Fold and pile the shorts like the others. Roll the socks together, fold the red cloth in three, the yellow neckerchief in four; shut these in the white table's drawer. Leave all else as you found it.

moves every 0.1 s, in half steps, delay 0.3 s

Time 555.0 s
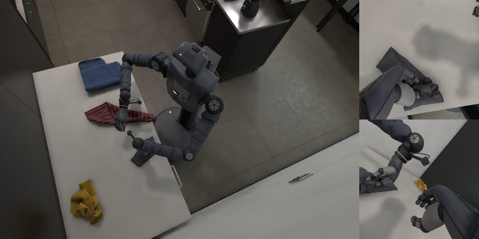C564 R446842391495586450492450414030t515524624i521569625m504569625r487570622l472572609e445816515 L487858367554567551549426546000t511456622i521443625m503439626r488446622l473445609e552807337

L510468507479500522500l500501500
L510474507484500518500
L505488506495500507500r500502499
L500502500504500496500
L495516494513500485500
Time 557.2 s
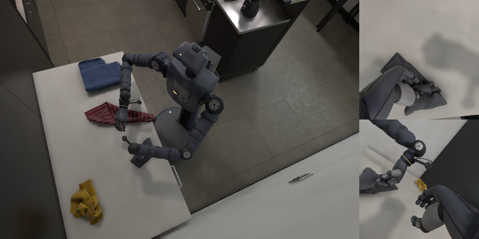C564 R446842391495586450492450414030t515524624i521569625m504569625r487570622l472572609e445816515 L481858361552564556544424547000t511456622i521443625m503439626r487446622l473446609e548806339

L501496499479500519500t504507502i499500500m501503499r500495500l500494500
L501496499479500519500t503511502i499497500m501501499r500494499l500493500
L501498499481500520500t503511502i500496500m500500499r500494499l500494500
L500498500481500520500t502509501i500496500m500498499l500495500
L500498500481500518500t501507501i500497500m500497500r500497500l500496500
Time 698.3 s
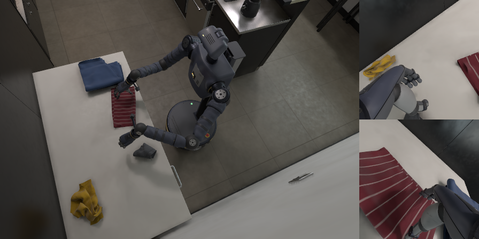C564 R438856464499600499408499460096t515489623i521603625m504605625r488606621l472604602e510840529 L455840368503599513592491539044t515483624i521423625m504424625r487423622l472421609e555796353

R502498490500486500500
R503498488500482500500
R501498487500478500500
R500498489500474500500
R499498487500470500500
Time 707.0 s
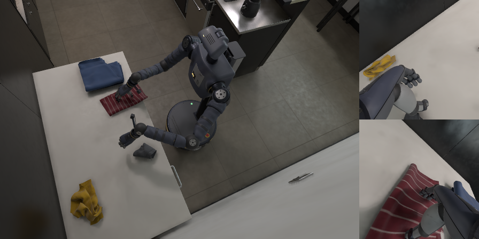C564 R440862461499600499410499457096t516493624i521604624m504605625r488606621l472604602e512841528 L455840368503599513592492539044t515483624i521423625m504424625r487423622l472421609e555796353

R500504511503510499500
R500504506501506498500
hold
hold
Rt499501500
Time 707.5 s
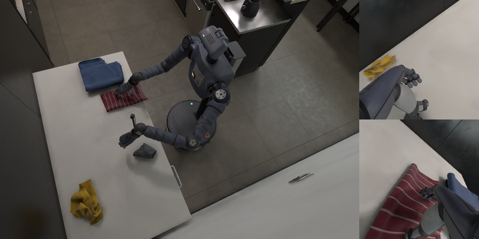C564 R439862464499600500405499470096t516493624i521604624m504605625r488606621l472604602e514842527 L455840368503599513592492539044t515483624i521423625m504424625r487423622l472421609e555796353

hold
R500498500
R500486500m499500500
R500470500t499500500m500499500
R500456500t500497500m501500500
R500448500t500499501i500498501m501498500r500497500l500498501
R501444498499498502500t500499501
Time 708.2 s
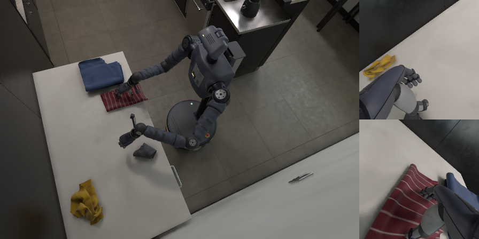C564 R439859464499600500404499470096t515493624i521604624m503605625r488606621l472604602e513842527 L455840368504599513592491539044t515483624i521423625m504424625r487423622l472421609e555796353

R500444496499496502500t500504501i500496501m500501500r500495500l500496502
R498444495498494504500t500511502i500493502m500499500r500497500
R499448493497492503500t500503500i500497500m500497500r500497500l500501500
R499452491496490505500t500501500i500497500m500496500r500497500l500501500
R498456488496488505500t500501499i500498499m500495500r500495500l500496502
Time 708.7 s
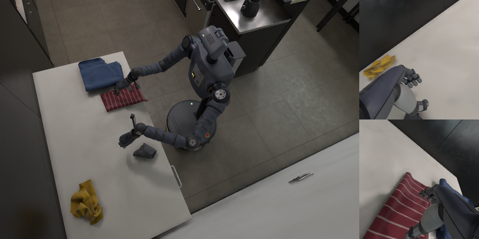C564 R439845464497600499405497468092t515495625i521600626m504604625r488601621l472600604e508839524 L455840368503599513592492539044t515483624i521423625m504424625r487423622l472421609e555796353

R499460487493486506500i500497500m500495500l500497502
R498466484492484508500t500503500i500497500m500495500r500495500l500496502
R498472484492484510500t500503500i500496500m500495500l500497501
R498480484492484508500t500504500m500495500r500496500
R498488484492484508500i500497500m500495500l500498501
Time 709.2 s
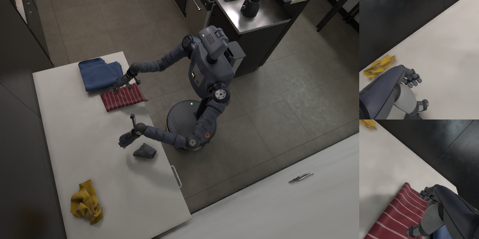C564 R439834460493599493410490457081t515499625i521595626m504596625r488595621l472597606e504836524 L455840368503599513592492539044t515483624i521423625m504424625r487423622l472421609e555796353

R499492487493486506500t500504500m500499500r500497500l500497501
R499498491496490505500t501518500i500491501m500495500
R498498495497494503500t500503500i500499500m500499500r500499500
R499500497t500514499i500493500m500494500
Rt499491500i500503499m500501500l501498501
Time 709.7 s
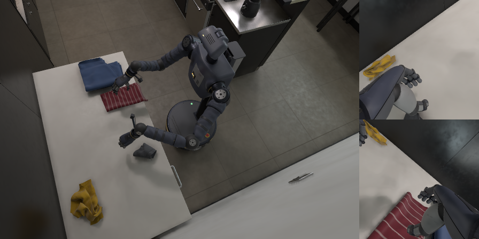C564 R438830456488598486417483447071t515505625i521590626m504591625r488590621l472592608e504836524 L455840368503599513592492539044t515483624i521423625m504424625r487423622l472421609e555796353

hold
Rl500500501
Rt500496499l500501500
B503500500
B513500500
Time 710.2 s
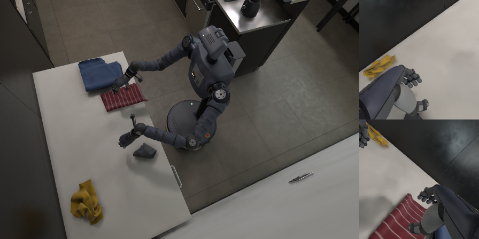C564 R438830456488598485418481446067t515507625i521588625m504589625r488590621l473590609e504836525 L455840368503599513592492539044t515483624i521423625m504424625r487423622l472421609e555796353

Rl500501500 B528500500
B542500500
B552500500
B558500500
B561500499
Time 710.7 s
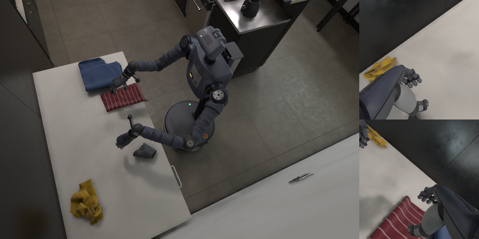C564 R432829453487598485418481446070t515505624i521589625m504589625r488590621l473591608e499836523 L449839366503599513592492539044t515483624i521423625m504424625r487423622l472421609e550796351

B559500499
B554500500
B544500500
B532500500
B517500500
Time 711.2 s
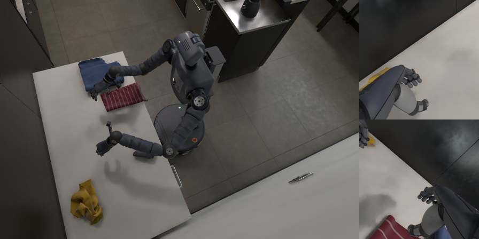C564 R402830441488598485418482446070t515505624i521589625m504589625r488590621l473590609e471836511 L419840354504599513592491539044t515483624i521423625m504424625r487423622l472421609e522796339

hold
hold
hold
hold
hold
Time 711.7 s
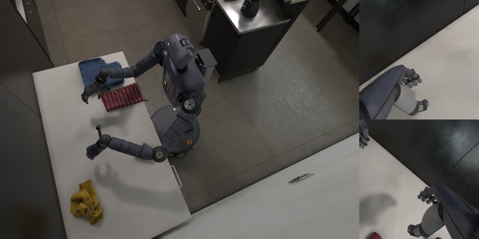C564 R391830436488598485418482446070t515505624i521589625m504589625r488590621l473590609e458836505 L409840349504599513592491539044t515483624i521423625m504424625r487423622l472421609e508796334

hold
hold
L502496490498500504500m500499500
L499498476498500506500t500501500i500499500r500499500l500499500
L498498462497500507500
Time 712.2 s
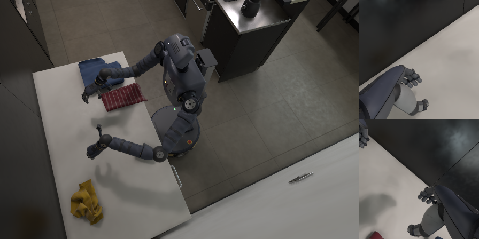C564 R392830436488598485418481446070t515505624i521589625m504589625r488590621l473590609e458836505 L409840349503599513592492539044t515483624i521423625m504424625r487423622l472421609e509796334

L499496452494500510500t500502500i500499500m501499500r500499500l500499500
L498496438491500516500r500499500
L495496429490500518500i500499500m500498500r500499500l500499500
L493498423489500517500r500499500
L492498425489498517500t500502500i500498500m500498500r500498500l500498500
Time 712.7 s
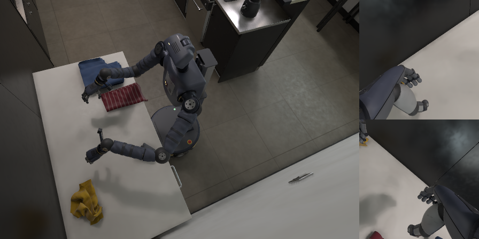C564 R392830436488598485418481446070t515505624i521589625m504589625r488590621l473590609e458836505 L408839340497599509592499539047t515484624i521422625m504422625r487422622l472420609e512796332

L492502427488498519500
L490504426486500518500t500502500i500498500m500498500r500498500l500498500
L488508425486500518500
L487510427486498518500t500501500i500498500r500498500l500498500e504504500
L489514439487498516500r500499500e500504500
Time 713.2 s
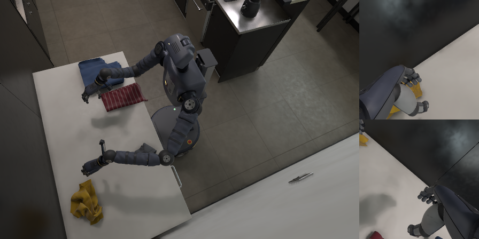C564 R392830436488598485418481446070t515505624i521589625m504589625r488590621l473590609e458836505 L406839320480598499590518539051t515486624i521420625m504420626r487420622l472418609e517797329

L491512449488498512500t500501500m500499500r500499500
L492512462492498510500
L494508474492498508500
L496504488
L500500496
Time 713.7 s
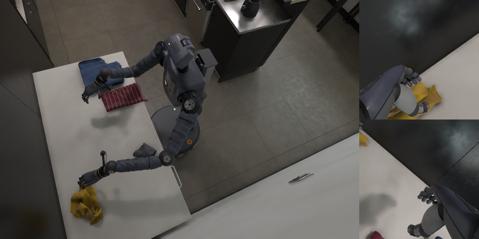C564 R392830436488598485418481446070t515505624i521589625m504589625r488590621l473590609e458836505 L402842302467594487586535537054t515488624i521418625m504418625r487418622l472415609e518799329

hold
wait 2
L498504504i500501500m500501500r500501500l500501500
L498510506501500498500t501499500i500501500r500502500l500502500
L498516510t501494500i500503500m500502500
L499520513502500496500t500496500i500503500m500504500r500503500l500502500
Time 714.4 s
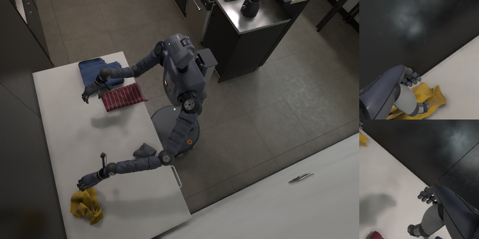C564 R392830436488598485418481446070t515505624i521589625m504589625r488590621l473590609e458836505 L402842300465593485585538536054t515488624i521418625m504418625r487418622l472415609e518800330

L498526514502500494500t500491500i500505500r500503500l500503500
L496530514503500493500t501480497i500511499m500506499r500505500l500505500
L498534510504500491500t500498500i500502500m500502500
L497534507504500491500t501490498i500507499m500506499r500504500l500504500
L498534504504500491500t499508501i500499500m500502500
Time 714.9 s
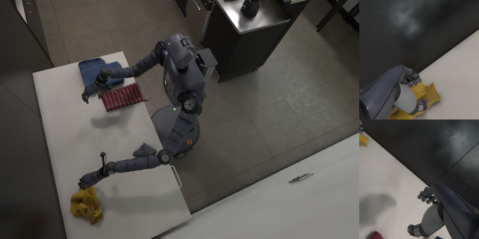C564 R392830436488598485418481446070t515505624i521589625m504589625r488590621l473590609e458836505 L401848303469594487586534537042t515480624i521423625m504422625r487422622l472419609e516801331

L499532502505500489500t500504501i500501500m500503500r500502500l500503500
L498530499505500489500
L498524499505500489500i500498500m500499500r500502500
L498518499504500491500t500496499i500501500m500501500
L497512501503500493500t500498500i500502500m500503500r500503500l500502500
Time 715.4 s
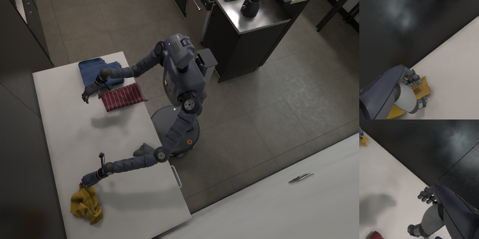C564 R392830436488598485418481446070t515505624i521589625m504589625r488590621l473590609e458836505 L401857304478597490589524538034t515477624i521428625m504428625r487427622l472425609e511802335

L496508498503500493500t500493499m500502500
L496504498504500491500t501483496i500508499m500504499r500503500l500504500
L497502497505500489500t500499500i500500501m500501500
L494500498504500491500t501492498i500505499m500504499r500503500l500504500
L496502498503500493500t499507503i500501501m500502501
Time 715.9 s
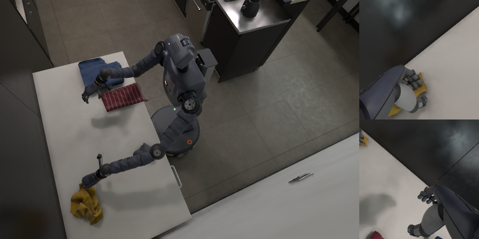C564 R392830436488598485418481446070t515505624i521589625m504589625r488590621l473590609e458836505 L400861304487599495591515539024t515470623i521431625m504430625r487430622l472428609e504801340

Lt500499500i500503499m500501500r500505500l500504500
L497500501t501486496i500509498m500504499r500505500l500504500
L496500498t500500501i500503500m500504500
L496500498499498502500i500501501
L498500499498500506500t499506503i500500502m500503501r500502500l500503500
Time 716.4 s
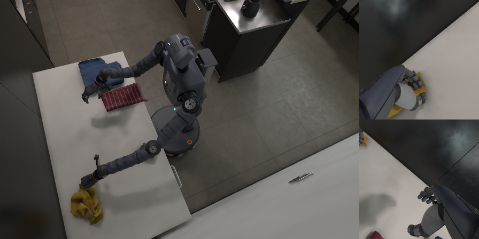C564 R392830437488598485418481446070t515505624i521589625m504589625r488590621l473590609e458836505 L400862304492600497592509539018t516468623i521435625m504433625r487435622l472433609e499799343

L498500499497500507500t500498500i500501500m500501500r500504500l500504500
L499500497497500507500t501486496i500507498m500503499r500505500l500505500
L501502498496500509500t503474489i499513495m500507497r500505500l501504500
L500500500494500508500t503475489i499513495m500507497r500503500
L502500501496500509500t504472484i499516493m500508497l500502500
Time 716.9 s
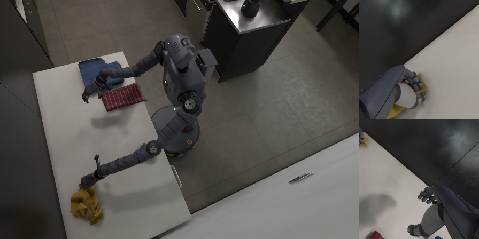C564 R392830437488598485418481446070t515505624i521589625m504589625r488590621l473590609e458836505 L399862304488599495591513539011t515465624i521440625m504438625r487440622l472438609e499800343

L502498501495500511500t505470481i499520491m501507497
L504500500495500513500t505470481r500501500
L504500502495500513500i498521491m501507498l500502500e524506484
Lm500508497r500502500
hold
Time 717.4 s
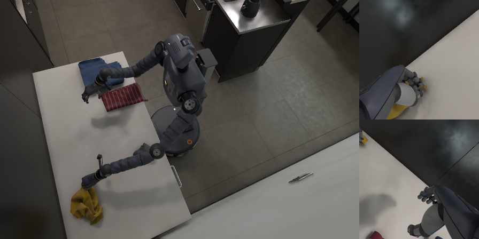C564 R392830437488598485418481446070t515505624i521589625m504589625r488590621l473590609e458836505 L399861303479597491590523538000t517453620i524442624m504444623r487444622l472442609e504803340

Lt507472483i502524490l500501500
Lr500501500
Lm501511495
Lt507471482i501525489r500501500l500501500
Lr500501500
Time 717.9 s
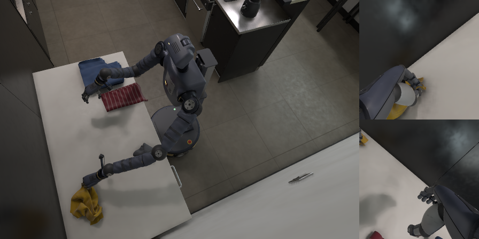C564 R392830437488598485418481446070t515505624i521589625m504589625r488590621l473590609e458836505 L399862304475596489588527538000t513451620i518441625m504442625r487446622l472444609e508803338

Lm501512495r500501500l500501500
Li498526488r500501500l500501500
hold
Lt505471481m500512494r500501500
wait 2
R502500501498500499500m500499500r500499500 L501488503499500502500
R503500503496500498500t500502500m499500500r500498500l500499500 L500476504500500506500
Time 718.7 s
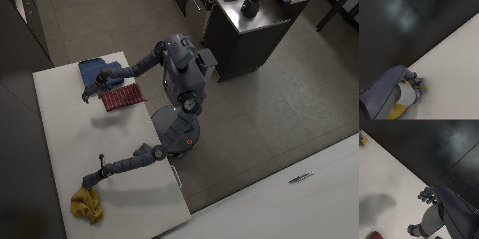C564 R392830436488598485418481446070t515505624i521589625m504589625r488590621l473590609e458836505 L399861303475596489588527538000t516450620i522441626m505443625r487448622l472446609e508803338

R504498506493500497500t500507500i500497500m500499500 L501462507501500509500
R506498507491502496500t500504500m500497500r500497500l499498500 L504452512501502509500
R508500508489502495500t501509500i500495500 L504438517500502511500
R508500508489500495500t501517499i500491500m500494499r500497500l499501499 L504430521500502511500
R505498509487500495500t500502500i500499500m500499500 L503426523502502512500
